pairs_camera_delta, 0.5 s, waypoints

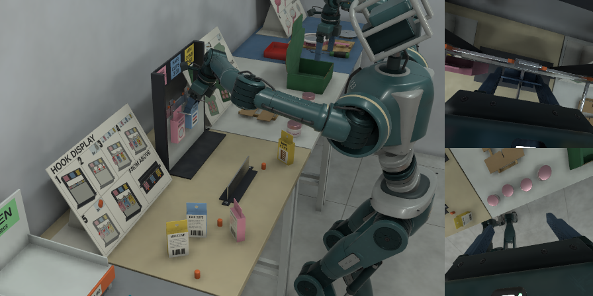R 382 -358 2053, -6 84 54, 53 -43 73, 110. L -107 -147 1914, -41 69 60, 37 -47 80, 68. Base. Camera 1056, 1 -86 -52

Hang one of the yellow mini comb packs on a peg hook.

L: position x=+31 y=+2 z=-13 rotation rx=+0.0 ry=-0.4 rz=-0.2 grip=+11 | base forward=+0 left=+0 turn_left=+0.0
